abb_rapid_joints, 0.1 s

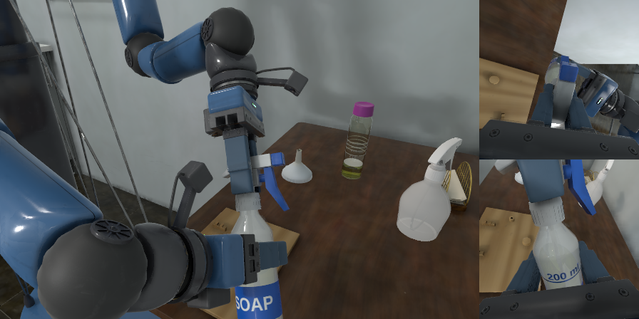R joints 7 20 62 59 -79 56, 591 -87 140, 21 83 -52, 90 4 43, 56. L joints -23 11 99 17 -75 -145, 553 -51 215, 40 -48 -78, 8 -83 55, 21. Torso joints 745. Base. Camera 721 -364 444, -44 77 -47, 87 49 0
T_ROB_R: MoveAbsJ [6.8,19.7,61.8,59.5,-79.1,56.4], vmax, fine, tool0;
T_ROB_R: g_MoveTo 56.3;
T_ROB_L: MoveAbsJ [-22.6,10.5,98.8,17.4,-74.5,-144.9], vmax, fine, tool0;
T_ROB_L: g_MoveTo 21.3;
Set_torso [745.0];
Set_base [0.0,0.0,0.0];

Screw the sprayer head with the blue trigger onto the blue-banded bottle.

T_ROB_R: MoveAbsJ [6.9,19.8,62.0,59.2,-79.4,56.0], vmax, fine, tool0;
T_ROB_R: g_MoveTo 48.0;
T_ROB_L: MoveAbsJ [-22.4,11.0,98.5,17.6,-75.8,-151.7], vmax, fine, tool0;
T_ROB_L: g_MoveTo 0.0;
Set_base [-0.2,0.0,0.0];
